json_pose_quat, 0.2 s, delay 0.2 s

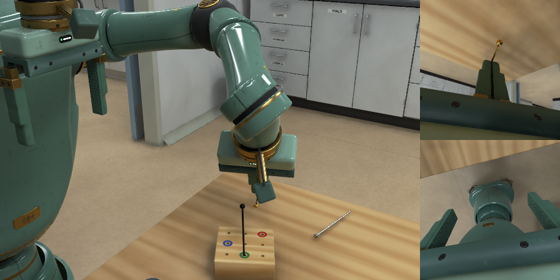R 407 -66 209, 0 0 -100, 0 -100 0, 110. L 569 168 46, -20 48 -85, -93 -38 1, 1. Camera 876 -425 430, -51 75 -41, 83 55 -2
{"right": {"position": [0.407, -0.066, 0.209], "rotation": [0.000, 1.000, 0.000, -0.001], "gripper": 0.110}, "left": {"position": [0.569, 0.168, 0.046], "rotation": [0.147, -0.799, 0.537, 0.226], "gripper": 0.001}}

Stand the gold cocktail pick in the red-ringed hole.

{"right": {"position": [0.406, -0.066, 0.209]}, "left": {"position": [0.576, 0.164, 0.063], "rotation": [0.060, -0.759, 0.615, 0.206], "gripper": 0.000}}
